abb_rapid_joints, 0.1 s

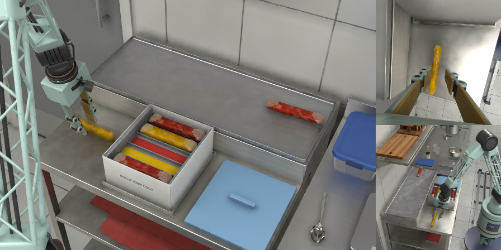R joints 59 23 128 -19 20 -42, 315 -551 67, -1 -21 -98, 0 98 -21, 44. Torso joints 15. Base. Camera -560 349 1209, 35 -63 -69, -88 -48 0
MoveAbsJ [59.1,22.6,128.1,-18.9,20.4,-41.8], vmax, fine, tool0;
g_MoveTo 44.5;
Set_torso [15.0];
Set_base [0.0,0.0,0.0];

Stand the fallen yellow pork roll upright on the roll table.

MoveAbsJ [61.4,24.4,122.9,-6.2,28.0,-56.0], vmax, fine, tool0;
Set_base [-0.1,0.0,0.0];
